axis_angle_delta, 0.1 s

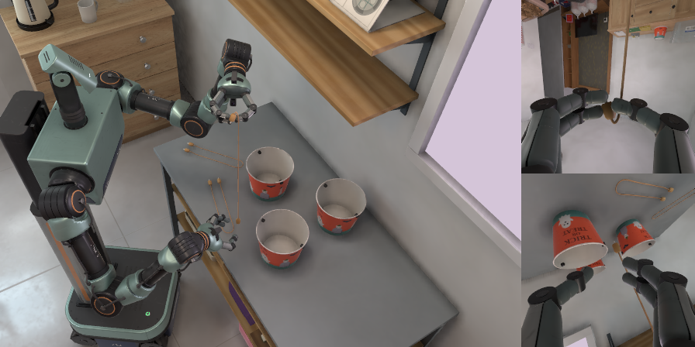R 521 -155 254, 43 68 -60, -65 69 32, 38, tips 0 -28 145, 12 27 146, -12 27 146. L 525 -85 662, 7 -98 -18, 100 7 0, 6, tips 0 13 130, 12 -8 130, -12 -13 131. Base. Camera 637 -1000 1576, -2 63 -77, 100 8 4

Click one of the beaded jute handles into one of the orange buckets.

right position: 1.0 2.9 -2.3; rotation: -0.68 0.73 0.02 5.7; gripper: 3.8; thumb: 0.0 0.0 0.1; index: 0.0 0.0 0.0; middle: 0.0 0.0 0.0
left position: -0.1 0.0 0.0; gripper: 0.0; thumb: 0.0 -0.2 -0.1; index: 0.0 0.0 0.0; middle: 0.0 0.3 -0.1
base: 0.0 0.0 0.0
